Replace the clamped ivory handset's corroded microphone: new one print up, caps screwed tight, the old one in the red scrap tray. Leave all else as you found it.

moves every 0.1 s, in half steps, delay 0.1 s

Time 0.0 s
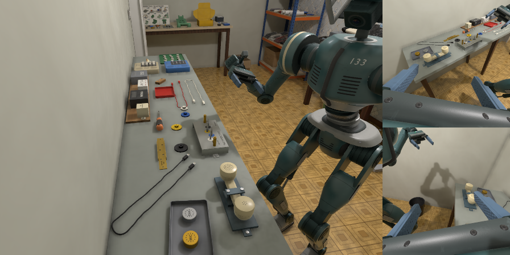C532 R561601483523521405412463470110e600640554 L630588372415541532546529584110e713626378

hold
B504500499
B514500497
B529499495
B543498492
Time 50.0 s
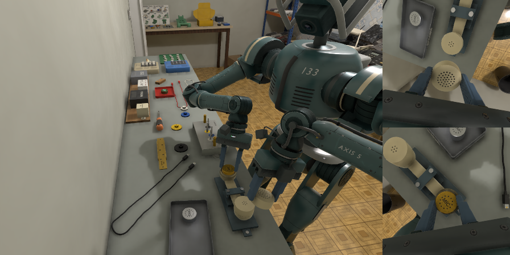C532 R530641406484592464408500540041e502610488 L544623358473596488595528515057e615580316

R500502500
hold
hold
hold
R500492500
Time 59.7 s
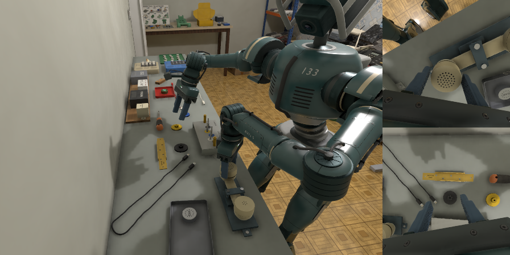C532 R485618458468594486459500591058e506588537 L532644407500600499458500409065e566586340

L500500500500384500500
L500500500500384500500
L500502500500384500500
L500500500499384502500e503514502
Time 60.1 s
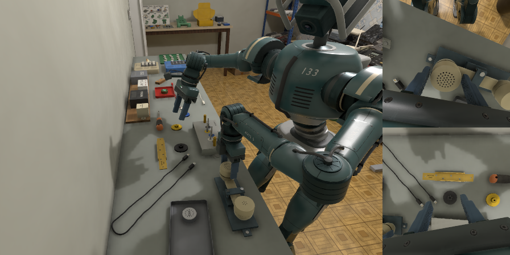C532 R485618458468594486459500591058e506589537 L532644407500600499538499407065e567589340

L500500500499384502500
L502500501499388502500
L502502501500404500500
L500500500500424500460e502508501
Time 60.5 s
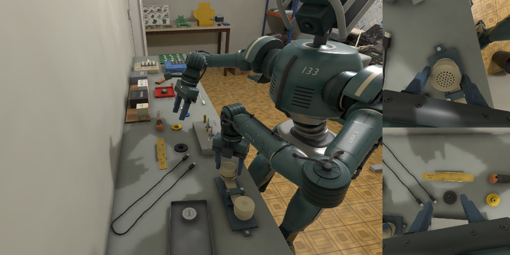C532 R485618458468594486459500591058e507588537 L531643407500600500590500456065e568593341

L500500500500458500460
L500500500500490500460
L503500499500526500460
L503500499500556500490
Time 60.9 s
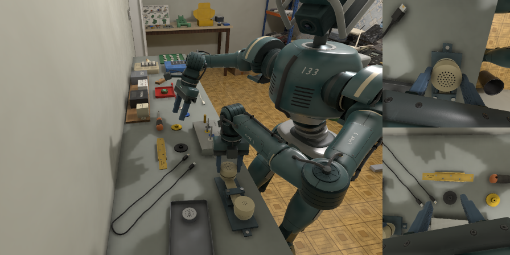C532 R485618458469594486459500591058e507588537 L531644407500600500600500499057e568594341

L503500499501586498490
L503500499501606498490
L503500499501618498500e495476497
L503500499501620498500
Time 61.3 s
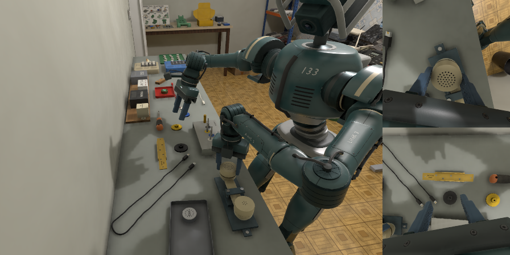C532 R485618458468594486459500591058e507588537 L531644407500600500590500457056e567592340

L504500500501620498500
L504500500499620497500
L503500499499620497500
L503500499499618497500e497480498
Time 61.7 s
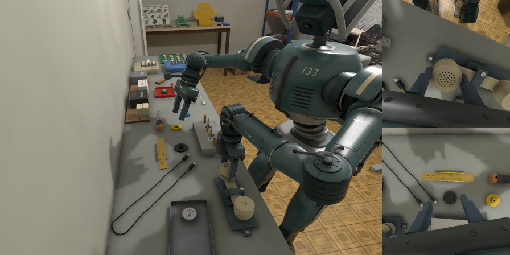C532 R485618458468594486459500591058e507588537 L531644407499600500529500404056e567588340

L503498499499618497500
L504498498499620497500
L504498498499620497500
L504498498499620497500e496478500
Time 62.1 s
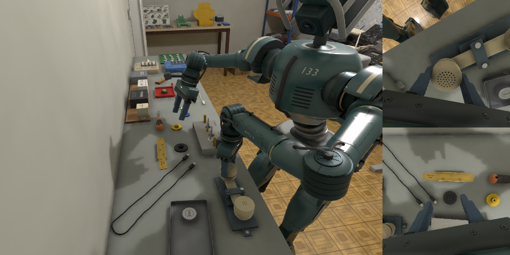C532 R485618458468594486459500591058e507588537 L531644407499600500440500420056e566585340

L503498499499620497500
L503498499499620497500
L501498498499618497500
L501498498498618499500
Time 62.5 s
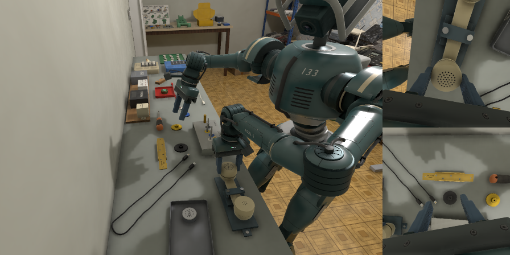C532 R485618458468594486459500591058e506589537 L531644407500600500400500492056e566582340

L501498498498618499500e497482501
L501498498498616499500
L501498498498616499500
L501498498498616499500
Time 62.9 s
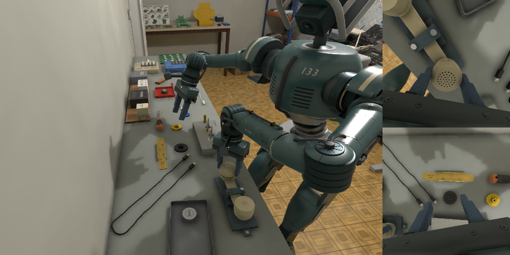C532 R485618458468594486459500591058e507588537 L532644407500600500427500568056e566580340

L501498498498616499500e496484502
L500498500498618499500
L500498500498618499500
L500498500498614499500
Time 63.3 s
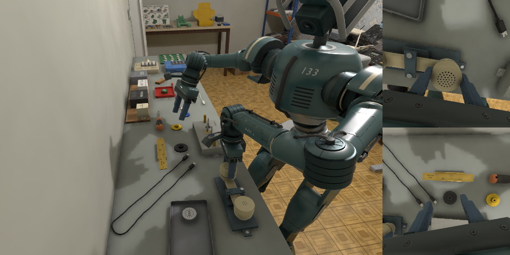C532 R485618458468594486459500591058e506588537 L532644407500600500501500600056e565578340

L500498500498598499500
L500498500498576499500e497486501
L500498500498544499500
hold
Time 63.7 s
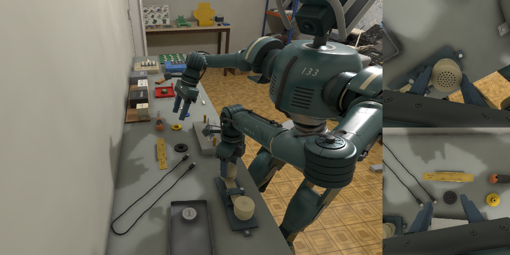C532 R485618458468594486459500591058e506589537 L532644407500600500561500579056e565577340

hold
hold
hold
L500498500499500502510
L500498500499494502509
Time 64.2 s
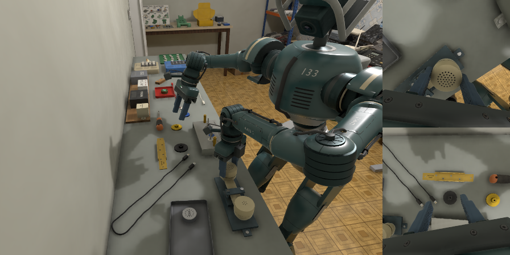C532 R485618458468594486459500591058e506589537 L532644407500600500571500571056e565576340

L500498500498474499500
L500500500498450499500
L500500500500422500500
L502500501500402500500
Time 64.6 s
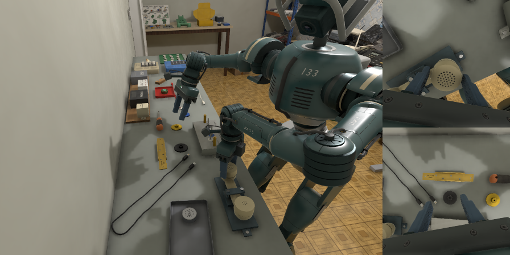C532 R485618458468594486459500591058e506589537 L532644407500600499551500586065e565576340

L503500499500394500500
L501502498498392499500
L500500500499392502500
L500500500499392502500e500502500
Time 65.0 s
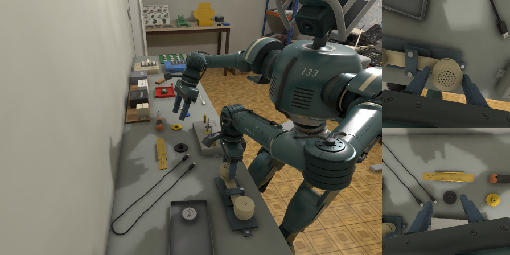C532 R485618458468594486459500591058e506589537 L532644407501600499478501598065e565579340

L500500500500392500500
L500502500500390500500
L500502500500390500500
L500500500500392500500
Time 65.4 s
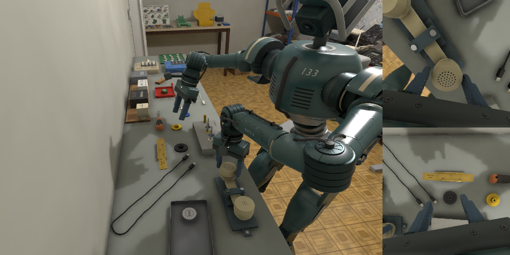C532 R485618458468594486459500591058e506589537 L532644407500600500416500554065e565580340

L500498500500392500500
L500500500498394499500
L501500498498408499500
L500500500499430502460e500500500
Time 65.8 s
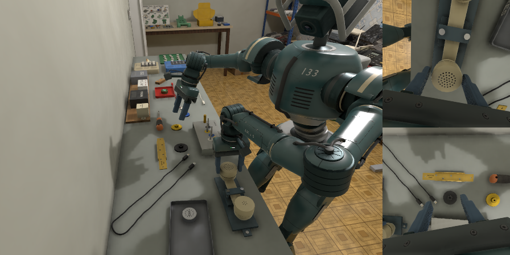C532 R485618458468594486459500591058e506589537 L532644407501600499402501482065e566583340

L500500500499460502460
L500500500500488500460
L502500501501500498490
L502500501501502498490
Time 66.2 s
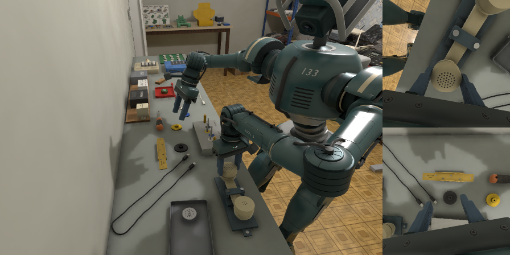C532 R485618458468594486459500591058e506589537 L532644407500600499409499459056e566583340

L502500501501500498490
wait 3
L502500501501514498500
L502500501501526498500
L502500501501532498500
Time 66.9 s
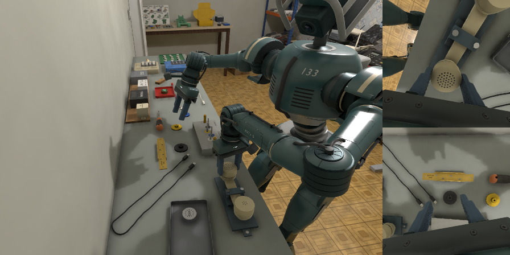C532 R485618458468594486459500591058e506589537 L532644407500600499409499459056e566583340

L502500501501534498500
L502500501501534498500
L502500501501534498500
L502500501501536498500
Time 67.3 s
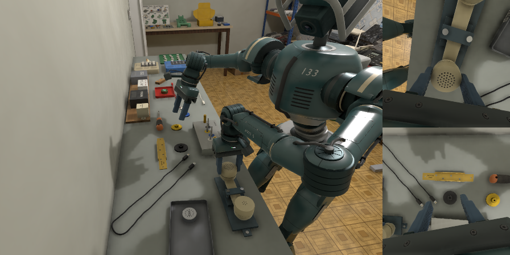C532 R485618458468594486459500591058e506589537 L531644407500600499401499484056e566583340

L502500501501536498500
L503500502501536498500
L503500502501534498500
L503500502501534498500
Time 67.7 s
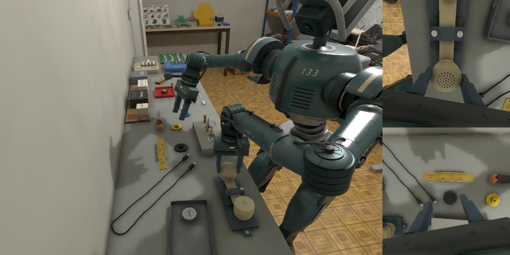C532 R485618458468594486459500591058e506589537 L531644407499600499400499508056e566582340

L503500502501536498500e499492502
L503500502501536498500
L503500502501536498500
L503500502499536497500
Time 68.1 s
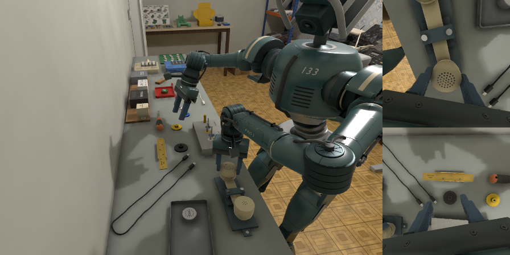C532 R485618458469594486459500591058e507588537 L531644407499600499405499532056e566581340

L503500502499536497500
L503500502499534497500
L503500502499534497500
L503500502499536497500
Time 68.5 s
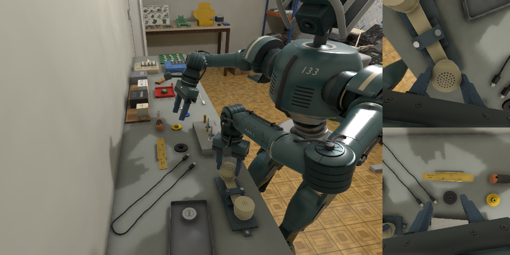C532 R485618458468594486459500591058e507588537 L531644407499600499416499554056e566581340

L503500502499536497500
L504500500499536497500
L504498500499536497500
L504498500499534497500
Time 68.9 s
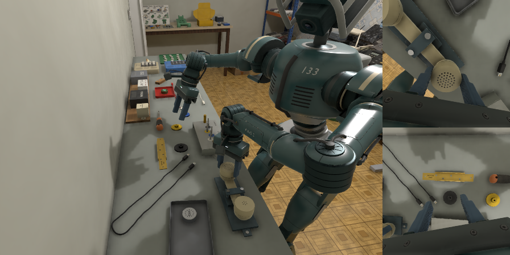C532 R485618458468594486459500591058e507588537 L531644407499600500432499573056e566580340

L504498500499534497500
L504498500499536497500
L504498500499536497500e497488501
L504498500499536497500
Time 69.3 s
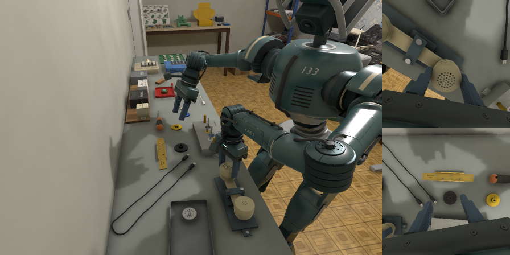C532 R485618458468594486459500591058e507588537 L531644407499600500448499586056e566580340

L504498500499534497500
L504498500498534496500
L504498500498536496500
L504498500498536496500
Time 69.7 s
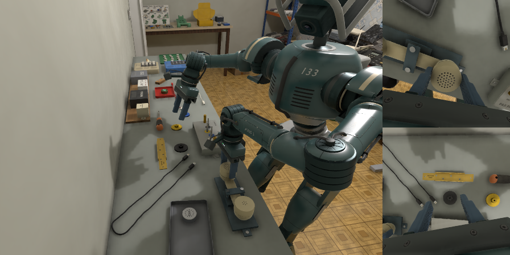C532 R485618458468594486459500591058e506589537 L531644407499600500473499596056e565579340

L504498500498536496500
L506498499498534496500
L506498499498534496500
L506498499498536496500
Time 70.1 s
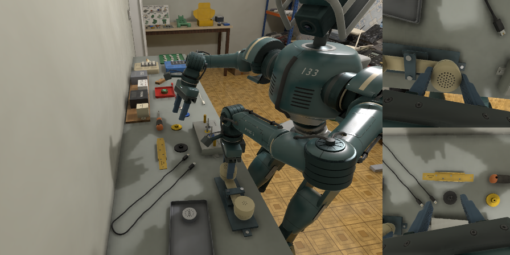C532 R485618458468594486459500591058e506589537 L531644407499600501498499600056e565578340

L506498499497536498500
L506498499497536498500
L506498499497536498500
L506498499497534498500e496486502
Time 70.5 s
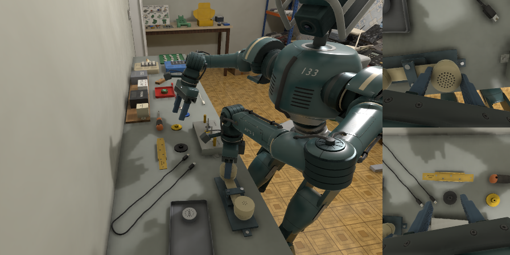C532 R485618458469594486459500591058e506589537 L531644407499600501522499598056e565578340

L506498499497534498500
L506498499497536498500
L504498498497536498500
L504498498497536498500
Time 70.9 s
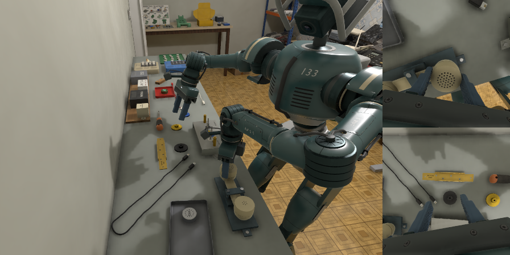C532 R485618458468594486459500591058e506589537 L531644407500600501545499589056e565577340

L504498498497534498500
L504498498497532498500
L504498498497530498500
hold
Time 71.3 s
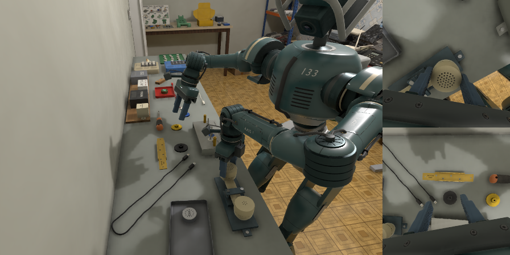C532 R485618458468594486459500591058e506589537 L531644407500600501563499578056e565577340

L504498498496508500500
hold
hold
L500500500500500500500
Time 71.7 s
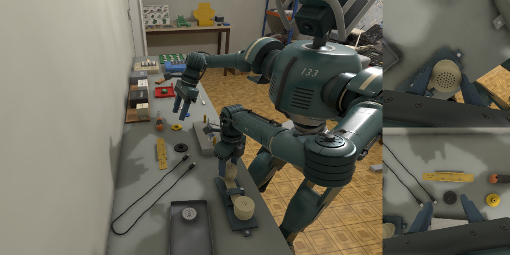C532 R485618458468594486459500591058e506589537 L531644407500600501571499571056e565577340

hold
hold
hold
L503500499498500499510
L504500498497494501509
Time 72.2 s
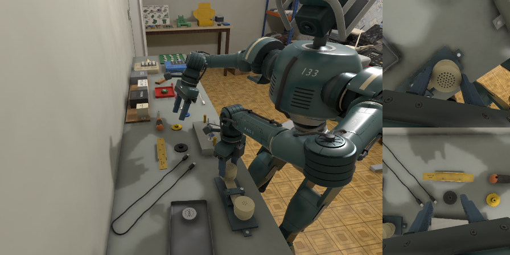C532 R485618458468594486459500591058e506589537 L531644407500600501571499571056e565577340

L504500498497474501500
L501498498498448499500
L500500500500422500500
L500500500500404500500
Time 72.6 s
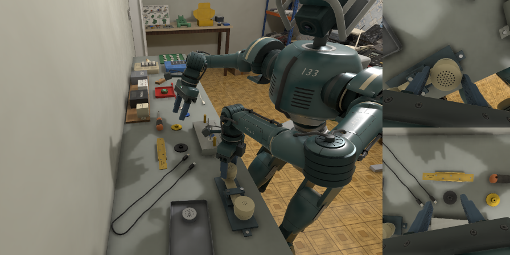C532 R485618458468594486459500591058e506589537 L532644407500600500551500586065e565577340

L501500498500394500500
L499500497500390500500e501500498
L500500500499390502500
L500500500498392499500
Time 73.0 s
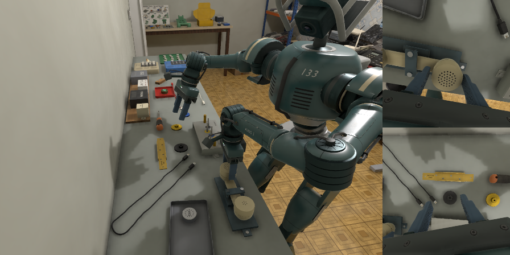C532 R485618458468594486459500591058e506589537 L532645407500600500478500598065e565579340

L500498500500392500500
L500500500500392500500
L500500500500392500500
L500502500500392500500
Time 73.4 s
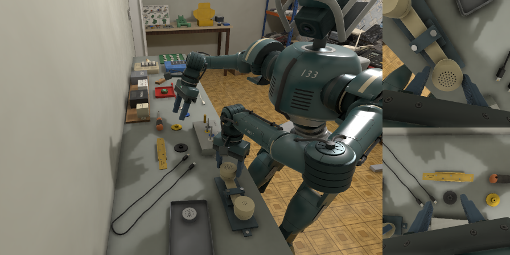C532 R485618458468594486459500591058e506590537 L532644407500600500416500555065e565580340

L500500500499390502500
L500500500497394501500
L500500500498408499500
L500500500500428500460
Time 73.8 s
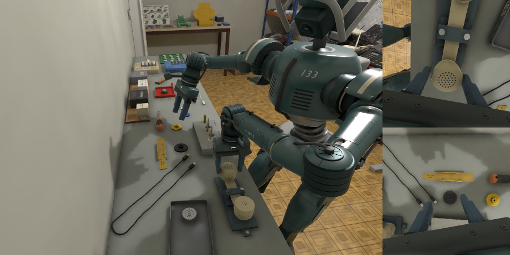C532 R485618458468594486459500591058e506590537 L532644407500600499400500490065e566583340

L500500500500460500460
L500500500500488500460
L502500501500500500490
L502500501500502500490
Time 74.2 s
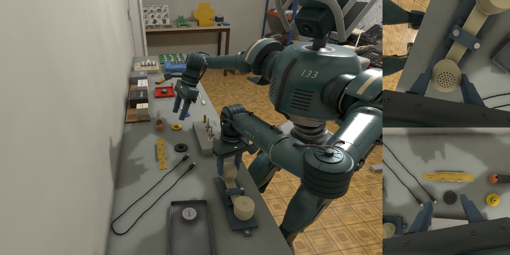C532 R485618458468594486459500591058e506590537 L531644407500600499409500458056e566584340

L502500501500500500490
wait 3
L502500501500514500500
L502500501501526498500
L502498501501534498500
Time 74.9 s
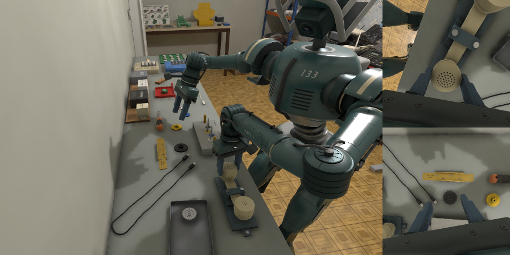C532 R485618458468594486459500591058e506590537 L531644407500600499407500463056e566584340

L502498501501536498500
L502498501501536498500
L503498502501534498500
L503498502501534498500
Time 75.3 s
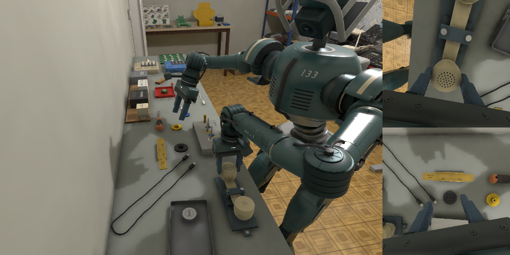C532 R485618458468594486459500591058e506590537 L531644407500600499401500487056e566584340

L503498502501536498500
L503498502501536498500
L503498502501534498500
L503498502501534498500
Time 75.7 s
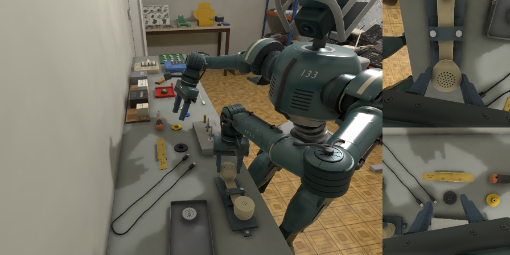C532 R485618458468594486459500591058e506590537 L531644407500600499401500511056e566583340

L503498502501536498500
L503498502501536498500e499492502
L503498502501536498500
L503498502501534498500
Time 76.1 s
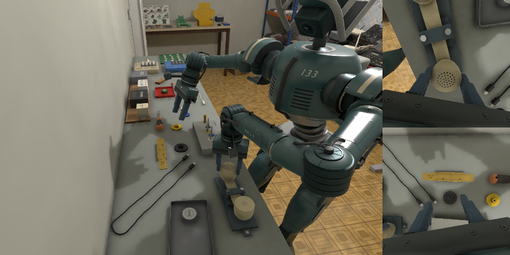C532 R485617458468594486459500591058e506589537 L531644407499600499406500535056e566583340

L503498502501534498500
L504498500501536498500
L504498500499536497500
L504498500499536497500
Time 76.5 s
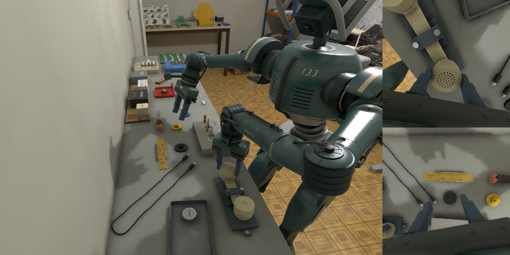C532 R485618458468594486459500591058e506589537 L531644407499600499416500554056e566582340

L504498500499534497500
L504498500499534497500
L504498500499536497500
L504498500499536497500
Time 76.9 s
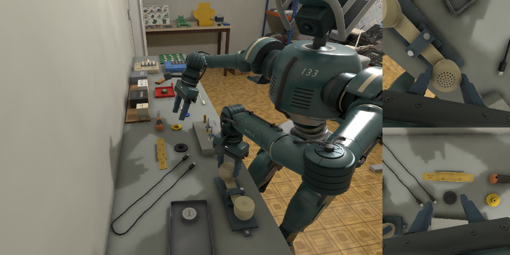C532 R485618458468594486459500591058e506589537 L531644407499600500433500574056e566582340

L504498500499534497500
L504498500499534497500
L504498500499536497500
L504498500499536497500e497490501
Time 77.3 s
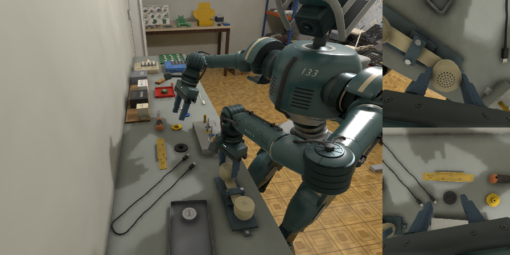C532 R485618458468594486459500591058e506589537 L531644407499600500453500588056e566581340

L504498500499534497500
L504498500499534497500
L504498500499536497500
L504498500499536497500
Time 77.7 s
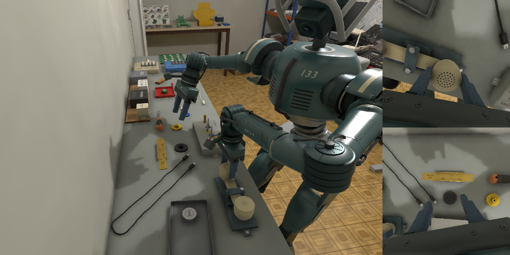C532 R485618458469594486459500591058e506590537 L531644407499600500476500597056e565580340

L506498499499536497500
L506498499499534497500
L506498499499534497500
L506498499499536497500
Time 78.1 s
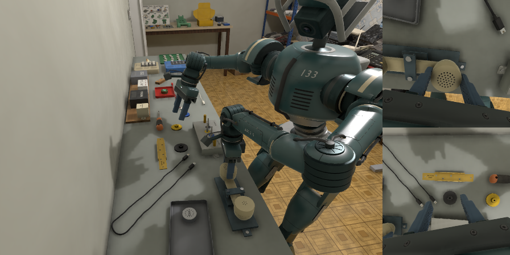C532 R485618458469594486459500591058e506590537 L531644407499600500500500600056e565580340

L506496499499536497500
L506496499499536497500
L506496499499536497500
L506496499498538499500e498490503
